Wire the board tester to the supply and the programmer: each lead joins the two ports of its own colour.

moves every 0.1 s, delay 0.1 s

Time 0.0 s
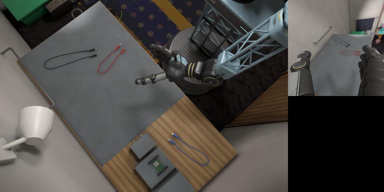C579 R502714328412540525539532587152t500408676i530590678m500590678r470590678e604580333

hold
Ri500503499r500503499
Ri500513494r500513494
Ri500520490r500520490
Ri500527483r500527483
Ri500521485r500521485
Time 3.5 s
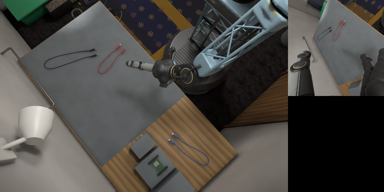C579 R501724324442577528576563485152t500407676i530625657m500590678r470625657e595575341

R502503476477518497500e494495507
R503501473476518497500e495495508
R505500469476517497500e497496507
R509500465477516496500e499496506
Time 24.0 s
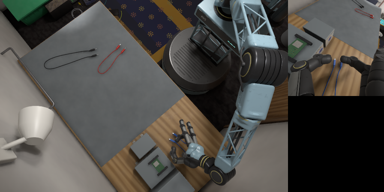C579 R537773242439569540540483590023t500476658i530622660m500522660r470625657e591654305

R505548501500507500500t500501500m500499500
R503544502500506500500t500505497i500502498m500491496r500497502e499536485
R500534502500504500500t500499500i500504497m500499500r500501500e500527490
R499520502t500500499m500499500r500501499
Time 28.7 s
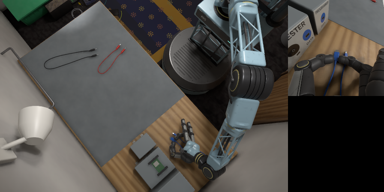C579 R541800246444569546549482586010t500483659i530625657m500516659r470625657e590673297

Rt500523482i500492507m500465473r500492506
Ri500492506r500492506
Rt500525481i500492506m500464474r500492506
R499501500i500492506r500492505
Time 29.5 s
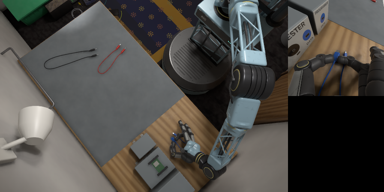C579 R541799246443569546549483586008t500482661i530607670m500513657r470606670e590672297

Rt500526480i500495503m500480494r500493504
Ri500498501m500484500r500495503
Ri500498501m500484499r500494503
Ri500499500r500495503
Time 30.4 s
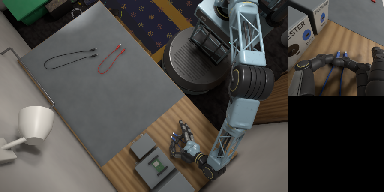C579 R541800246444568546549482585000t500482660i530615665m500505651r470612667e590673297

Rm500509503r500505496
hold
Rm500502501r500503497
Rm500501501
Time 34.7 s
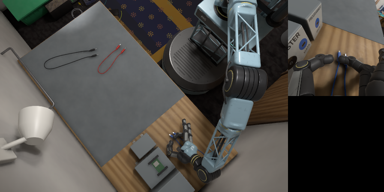C579 R538798247450568553559483578012t500481658i530624657m500517660r470622659e586675297

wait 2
R500500501
R502501502
R503501504m500500501
R503501504
R503502505
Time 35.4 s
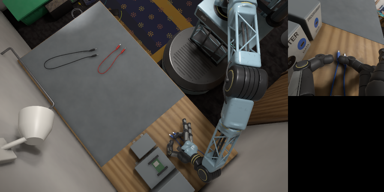C579 R539798248450568553560483578011t500481658i530624657m500516659r470622659e586674297

R503503504
R503503504m500502502
R502505503m500503503
R503506503
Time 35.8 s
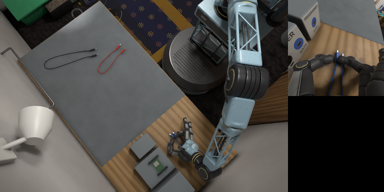C579 R540798249450568553560483578010t500481658i530624657m500515659r470622659e586673297

R503507503m500503503
R502507503
R502508503
R502508503m500501503
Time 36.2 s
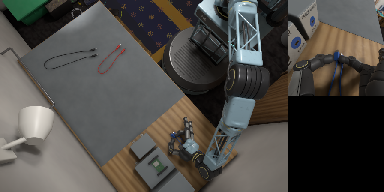C579 R541798250450568553559483579013t500481658i530624657m500517660r470622659e587673297

R501509502
R500500499
hold
R499501500
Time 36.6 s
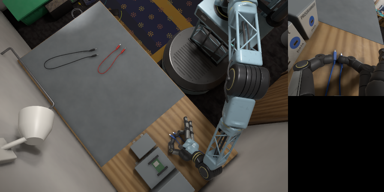C579 R541798250450569553559482578012t500481658i530624657m500516660r470622659e586673298

Rm500501502
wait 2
R500501501t500498500m500503501
Rt500495500m500508501
R500500501t500494500m500509501
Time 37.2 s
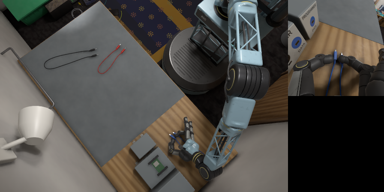C579 R541798250450568553559483578013t500481658i530624657m500517661r470622659e587673298

Rt500496500m500509500
R500500501
Rm500503499
Rm500499499
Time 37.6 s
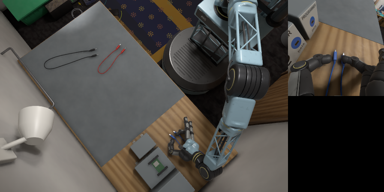C579 R541798250450568553560483578027t500476658i530624657m500526661r470622659e587672298

Rm500498499
Rm500496499
hold
hold
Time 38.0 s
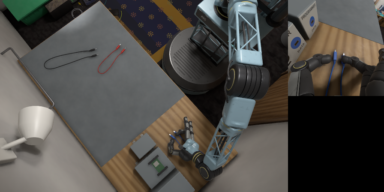C579 R541798250450568553560483578027t500475658i530624657m500525660r470622659e587672298

R499491500m500499500
R499481499
R497469497
R496464495
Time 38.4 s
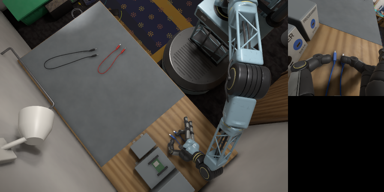C579 R541795250450568553559483579024t500475658i530624657m500523660r470622659e586670298

R495468494
R495475495500499500500
R496486497
R498491498
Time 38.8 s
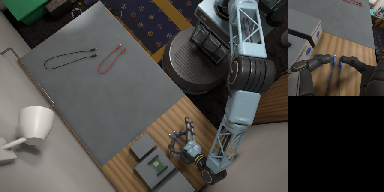C579 R539783248450569553559483579024t500475658i530624657m500523660r470622659e586663301

hold
R500498500
hold
hold
hold
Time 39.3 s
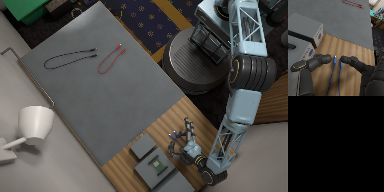C579 R539780248449568552559483579024t500475658i530624657m500523660r470622659e585662302

R501508500500501500500t500501499m500499500r500502498
R501516500500502500500t500505499m500495500e502513494
R501527501t500504500e503521490
R500531501500502500500t500504500m500495500r500503497
R500529502t500499500m500499500
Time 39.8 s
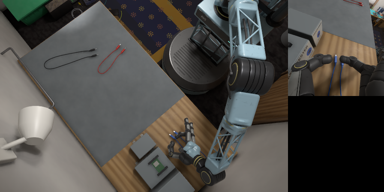C579 R539786248450568554560483578018t500478658i530624657m500519660r470621660e586666300

R498522502t500505497i500499502m500491495r500502498
R498513502t500499500i500501500m500499500r500504496
R499507501t500501500i500500501m500498500r500504496
R499503500t500507497i500496504m500490496r500502498
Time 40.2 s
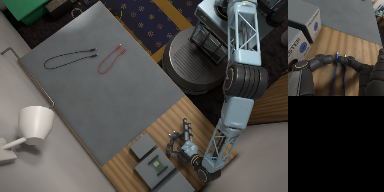C579 R539795248451568554561483577010t500481657i530625657m500514658r470620661e585673298

Rt500501501i500499500m500502502r500505496
Ri500501499m500505502
R500500501m500507503r500505496
Rr500504496
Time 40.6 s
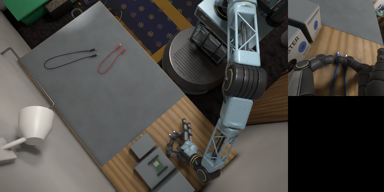C579 R538796248451568554561483577007t500483657i530623658m500513659r470621660e585674298

Rr500502498
hold
R500500499
R501502499
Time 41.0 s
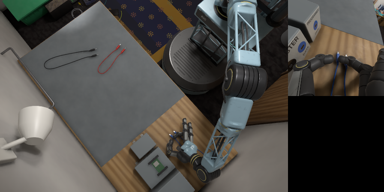C579 R538796248451568554561483577011t500481658i530625657m500516660r470625657e585673298

R502504499
R501505499
R500505499
R499505500
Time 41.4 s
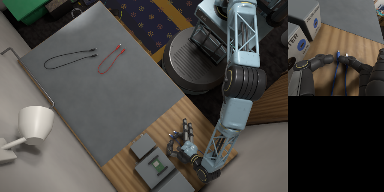C579 R539798248451568554561483577011t500481658i530625657m500516660r470625657e585675297

R500500500
Rm500500501
R500500501
hold
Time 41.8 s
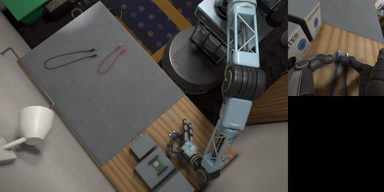C579 R539798248451568554561483577012t500481658i530625657m500516660r470625657e585675297

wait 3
Rm500501501
R501500502
R502501503
R503501504
R503502504
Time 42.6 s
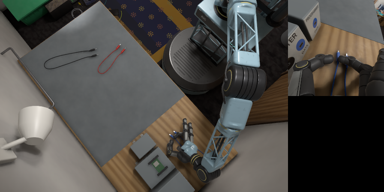C579 R539798248451568554561483577011t500481658i530625657m500516659r470625657e585675297

R503502504m500502502
R503503504
R502504503
R502505502500501500500
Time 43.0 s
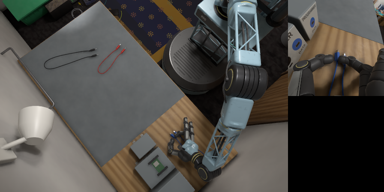C579 R540798250451568554561483577013t500481658i530625657m500517660r470625657e585673297

R501504502
R502504503m500499501
R502504503m500500501
R502505503
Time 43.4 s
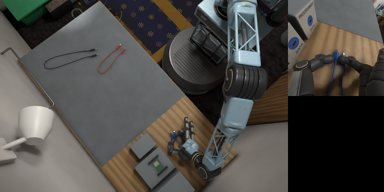C579 R541799251452568555562482577012t500481658i530625657m500516660r470625657e585674297

R501506502m500503502
R500506501
Rm500505503
Rm500505504
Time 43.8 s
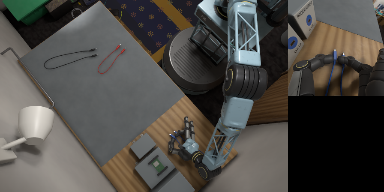C579 R541799251452568555562482577010t500481658i530625657m500514658r470625657e585674297

hold
hold
Rt500498500m500508505
R501504501t500494500m500512505
Rm500514505
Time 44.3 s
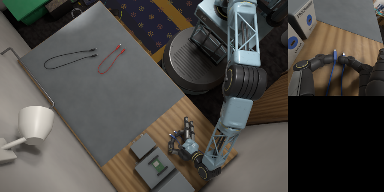C579 R541799251452569555562482577011t500481658i530625657m500515658r470625657e585674297

R501504502m500515505
Rm500511504
hold
Rm500504501
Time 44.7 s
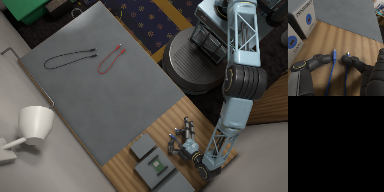C579 R541800251452568555562482577028t500476658i530625657m500527662r470625657e585674297

Rm500501500
Rm500498499
Rm500497499
Rm500496498
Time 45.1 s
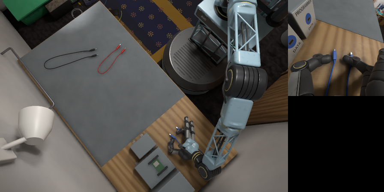C579 R541800251452568555562482577030t500475658i530625657m500529662r470625657e585674297

R500495500m500495498
R499485500
R498472498m500497499
R495463495
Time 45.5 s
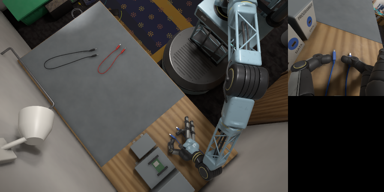C579 R541797251451568554562483577026t500475658i530625657m500524660r470625657e586672298

R494462493
R494468494m500499500
R496479495e504491503
R498488497e504497500
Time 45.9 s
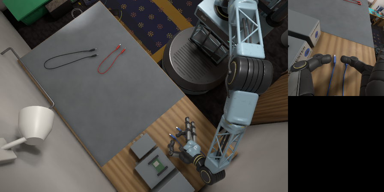C579 R539783249452569554562483577024t500475658i530625657m500523660r470625657e584664301

R499494498
hold
R499498500
hold
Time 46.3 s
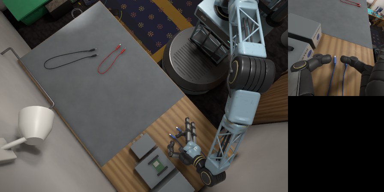C579 R539781248452568555562482577024t500475658i530625657m500523660r470625657e585663301

hold
hold
R500508500499502498500t500501500m500498500
R501516500498504496500t500505500m500495500
R500526501497505495500m500495500
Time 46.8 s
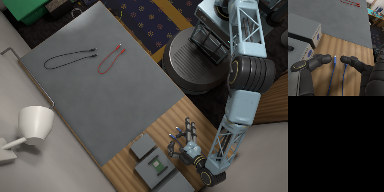C579 R539781248453569555562482576023t500475658i530625657m500522660r470625657e585663301

R500531502496506494500m500496500e480515499
R499529503t500502498i500499501m500496498r500499501e476515501
R497521502498502497500t500508495i500495505m500486492r500494505
R498513502t500501500i500499500m500500501r500500499
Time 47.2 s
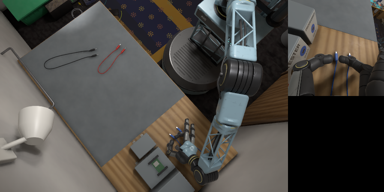C579 R539792248461574555566481572013t500480658i530625657m500517660r470625657e578670301

R499506501t500503499i500499501m500495499r500499501
R499503501t500498502i500504496m500507504r500504497
Ri500505496
Rm500505502
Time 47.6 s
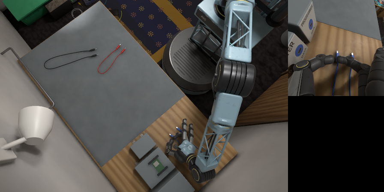C579 R539796249462575554566481572005t500483657i530621660m500512658r470624658e576672300

hold
Ri500501499
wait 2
R500501500
R500503499
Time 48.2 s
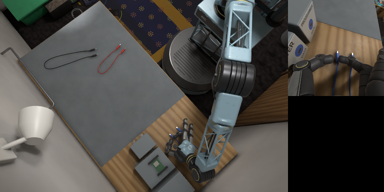C579 R538796249462575554566481572011t500482658i530625657m500516660r470625657e575672300

R500504499
R500505500
R500505500
R500505500
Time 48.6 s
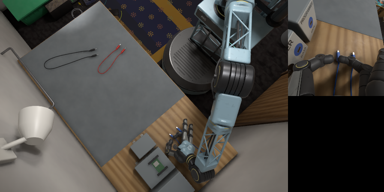C579 R539798249462575554566481572011t500482658i530625657m500516660r470625657e575673300

R500500500
hold
Rm500500501
hold
hold
